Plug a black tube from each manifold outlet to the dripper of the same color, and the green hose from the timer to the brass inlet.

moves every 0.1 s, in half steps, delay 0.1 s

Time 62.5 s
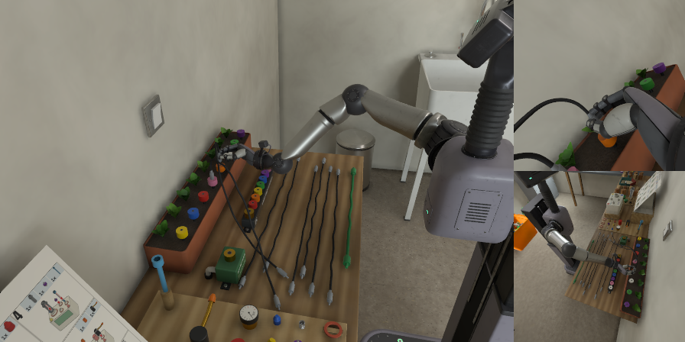C534 R467663521403505477477498597006t512528604i519546605m506548605r491536547e571617514

R501508497
R501510497
R502510496
R501512495
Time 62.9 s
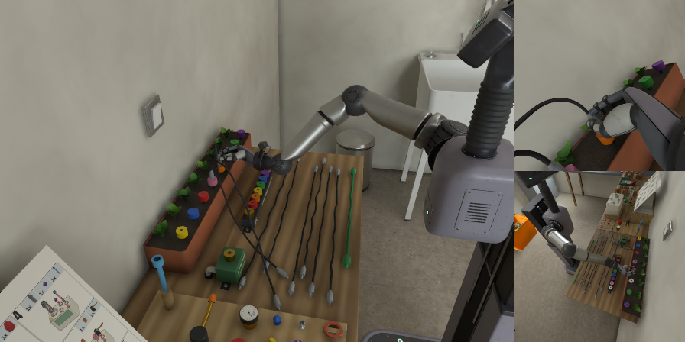C534 R467664521403505477477498597006t512528604i519546605m506548605r491536547e571618514

R501516495t502519493i498490496m499490495
Rt503521492i498489496m499489495
hold
Ri498488495m499488494
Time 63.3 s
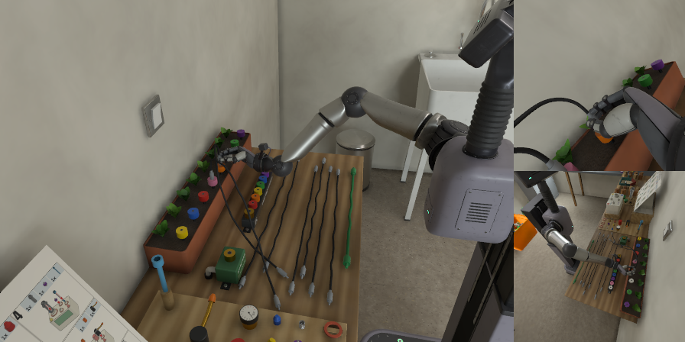C534 R467665520403504477477497597006t513529604i520546606m506548606r491536547e570619514

hold
hold
hold
hold
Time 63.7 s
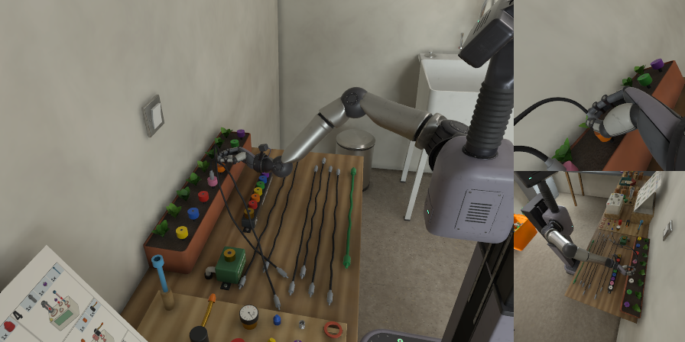C534 R467665520403504477477497597006t514529604i522546606m507548606r491536547e570619514

R500512496499500498500
R500516496
R500522493
R500526493
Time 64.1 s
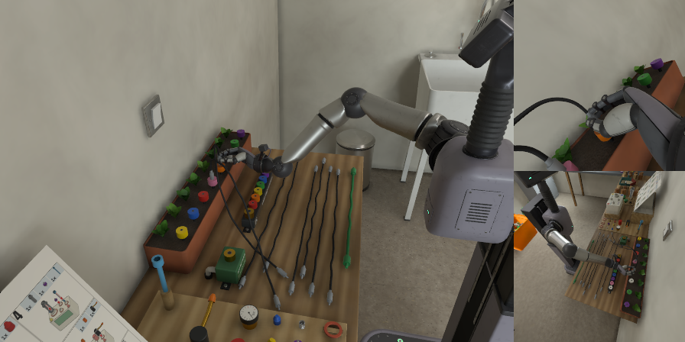C534 R467666520403504477477497597006t514529604i522546606m507548606r491536547e570620514

R499530491
R498532489
hold
R498528492
